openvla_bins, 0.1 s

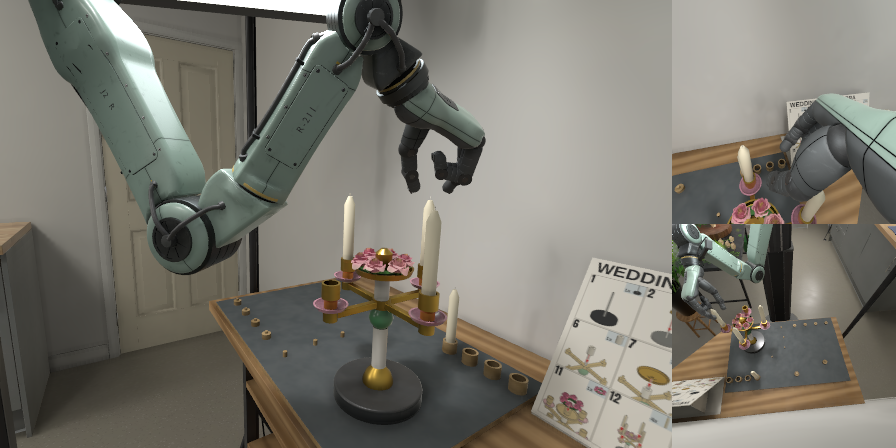R 152 -65 547, 0 76 66, 100 1 -1, 20, tips 20 29 149, 20 83 150, 8 53 89, -13 49 80. Base. Camera 1277, 3 -98 -18

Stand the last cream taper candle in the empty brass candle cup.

133 123 144 130 141 129 44 128 128 128 128 128 128 128 128 128 128 128 128 128 128 128
